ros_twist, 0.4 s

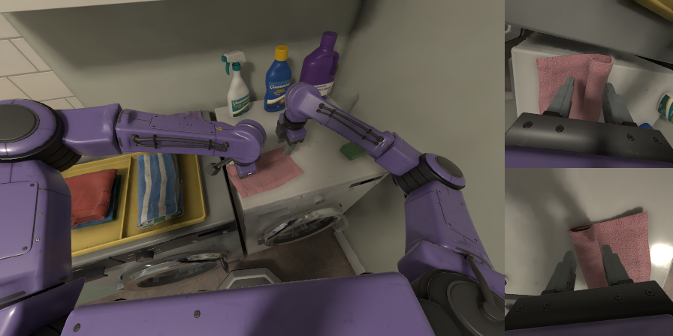R 549 -161 74, 14 5 -99, -95 -27 -15, 44. L 462 1 76, 32 9 -94, 91 25 33, 45. Base. Head -5 55. Camera 122 -6 561, 57 -5 -82, -9 -100 0

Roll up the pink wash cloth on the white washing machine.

right_twist: {linear: {x: 0.005, y: 0.032, z: -0.005}, angular: {x: -0.11, y: 0.39, z: 0.03}}
right_gripper: {position: 0.044}
left_twist: {linear: {x: 0.057, y: -0.015, z: -0.009}, angular: {x: -0.17, y: 0.65, z: 0.05}}
left_gripper: {position: 0.045}
cmd_vel: {linear: {x: 0.000, y: 0.000}, angular: {z: 0.000}}
head: {pan: 0.00, tilt: 0.00}
